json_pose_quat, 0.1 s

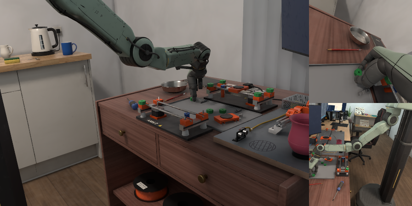R 763 217 23, 0 0 -100, 56 83 0, 12, tips 19 33 149, 21 76 150, 8 52 86, -13 48 76. Base. Camera -92 -809 412, 50 81 -30, 84 -54 -6
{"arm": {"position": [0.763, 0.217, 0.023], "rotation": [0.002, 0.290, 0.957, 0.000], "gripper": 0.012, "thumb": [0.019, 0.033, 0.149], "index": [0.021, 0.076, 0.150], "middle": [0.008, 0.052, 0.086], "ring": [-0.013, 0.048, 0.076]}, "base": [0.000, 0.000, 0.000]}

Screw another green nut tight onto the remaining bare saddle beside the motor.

{"arm": {"position": [0.763, 0.217, 0.024], "gripper": 0.000, "thumb": [0.020, 0.047, 0.146], "index": [0.023, 0.064, 0.147], "middle": [0.008, 0.052, 0.082], "ring": [-0.013, 0.048, 0.074]}, "base": [0.000, 0.000, 0.001]}
